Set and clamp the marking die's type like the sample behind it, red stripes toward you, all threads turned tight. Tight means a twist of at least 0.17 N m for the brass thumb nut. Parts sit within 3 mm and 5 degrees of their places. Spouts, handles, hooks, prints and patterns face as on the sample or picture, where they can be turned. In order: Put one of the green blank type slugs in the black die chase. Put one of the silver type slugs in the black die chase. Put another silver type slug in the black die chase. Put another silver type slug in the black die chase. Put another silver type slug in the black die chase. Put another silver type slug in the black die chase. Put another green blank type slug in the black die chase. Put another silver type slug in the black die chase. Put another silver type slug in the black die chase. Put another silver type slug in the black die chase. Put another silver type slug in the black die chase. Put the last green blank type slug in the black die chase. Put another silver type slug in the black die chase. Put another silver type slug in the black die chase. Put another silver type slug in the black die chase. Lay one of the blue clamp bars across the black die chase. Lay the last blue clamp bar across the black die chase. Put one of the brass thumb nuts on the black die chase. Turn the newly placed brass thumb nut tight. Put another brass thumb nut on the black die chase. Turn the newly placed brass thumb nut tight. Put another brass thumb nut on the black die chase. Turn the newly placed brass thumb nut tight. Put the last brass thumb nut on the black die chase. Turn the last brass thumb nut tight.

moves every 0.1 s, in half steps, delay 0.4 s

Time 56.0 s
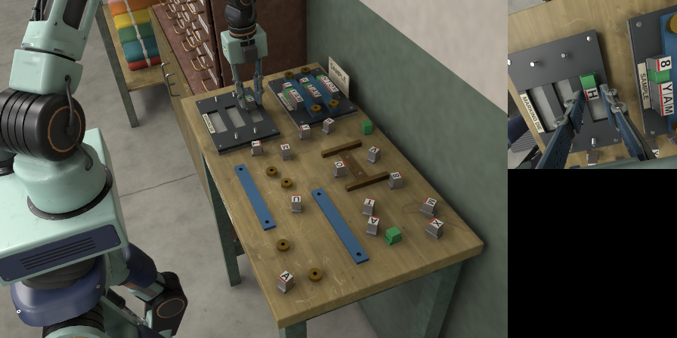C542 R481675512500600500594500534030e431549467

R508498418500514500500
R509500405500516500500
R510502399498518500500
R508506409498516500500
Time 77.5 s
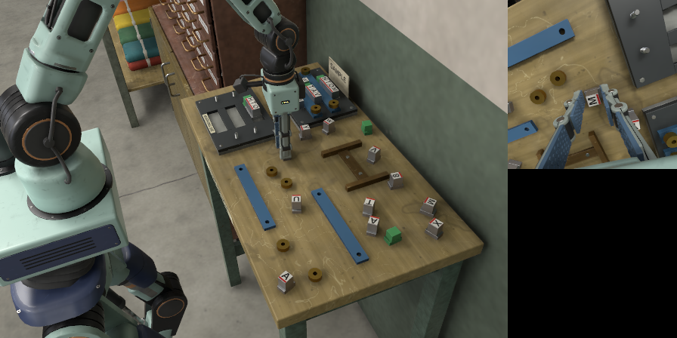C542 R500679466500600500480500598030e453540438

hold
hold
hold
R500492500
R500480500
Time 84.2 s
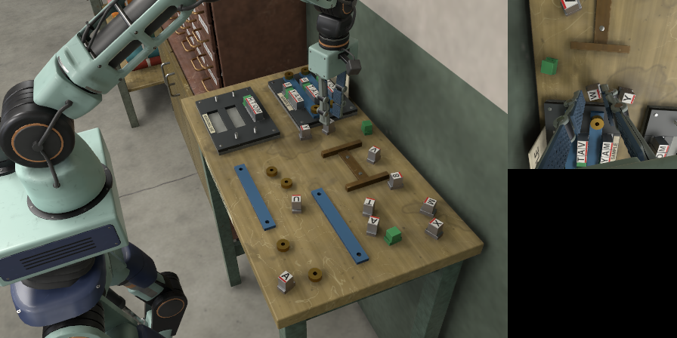C542 R530673486500600500422500438030e475561432

R498516499500502500500
R498520500
R500518500
R500514500
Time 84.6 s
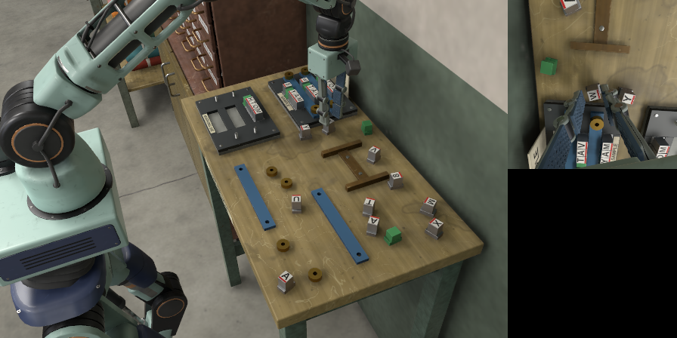C542 R530674486500600500422500438030e475561432

R500508500
hold
hold
hold
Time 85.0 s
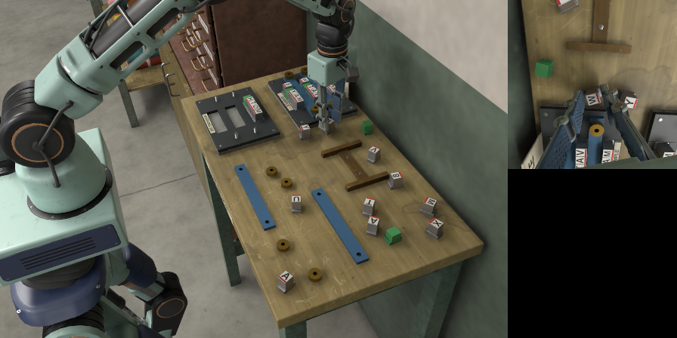C542 R530678486500600500421500438030e476562433

R500500500500500500485
hold
hold
hold
hold
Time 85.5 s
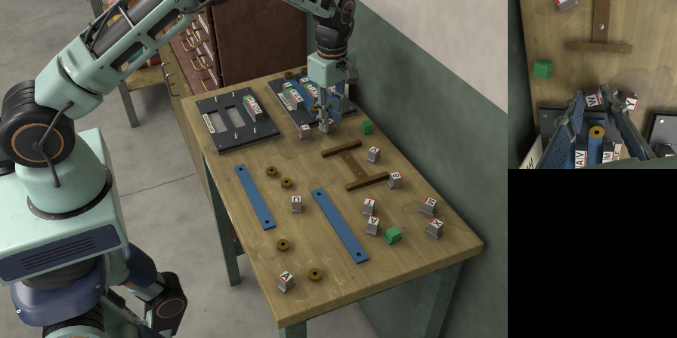C542 R530678486500600500421500438029e476563433

hold
R500494500
R500482500
R496462501
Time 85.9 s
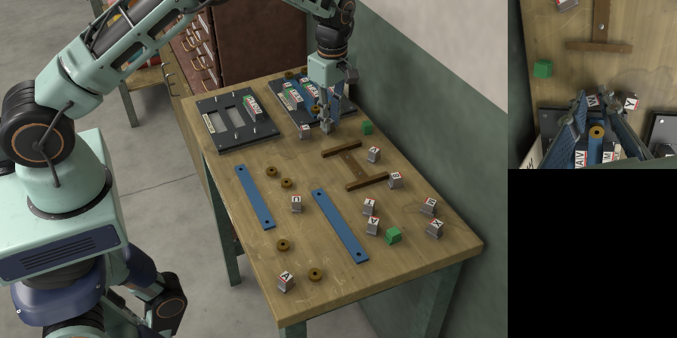C542 R530678486500600500421500438020e476563433

R491444504
R478442510500504500500
R457458517500508500500
R434476527498510500500
R417492533499512502500
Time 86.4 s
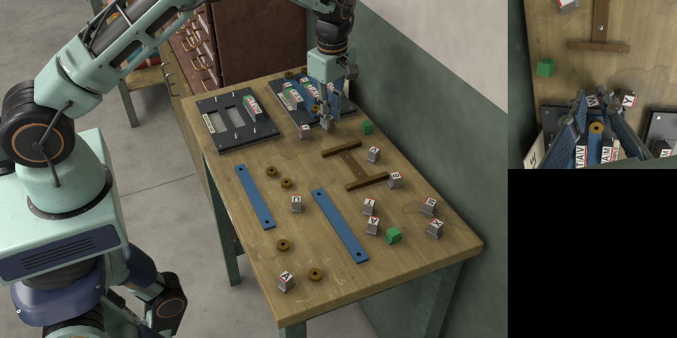C542 R530674486500600500421500438020e475560432

R405500540500514502500
R400500539500516500500
R399498540498516500500
R399500541499516502500
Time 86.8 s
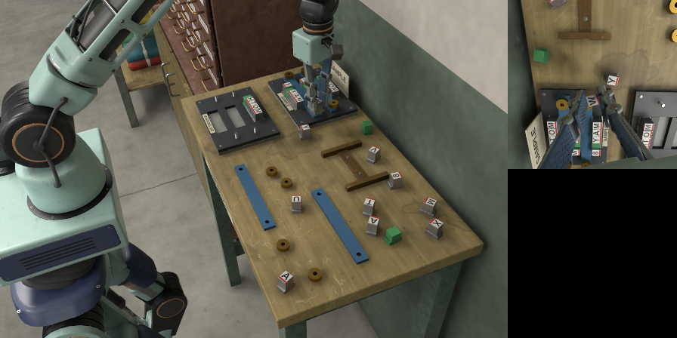C542 R521665489501600500418501442020e469552433

R403500541500516502500
R403500541500516502500
R408502537500514500500
R423508531500512500500
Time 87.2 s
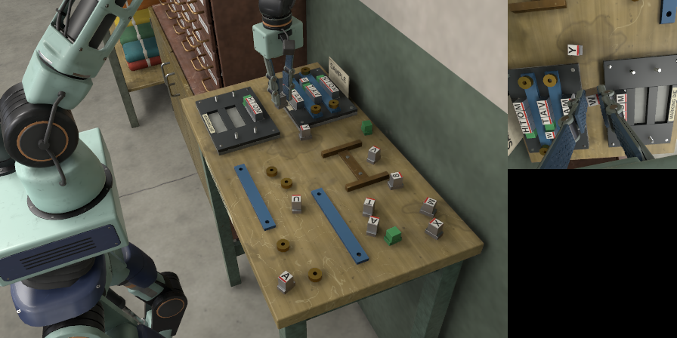C542 R496665500501600500412500453020e457544440

R444518522500508502500
R466532513500504502500
R483534506
R495524503500502500500
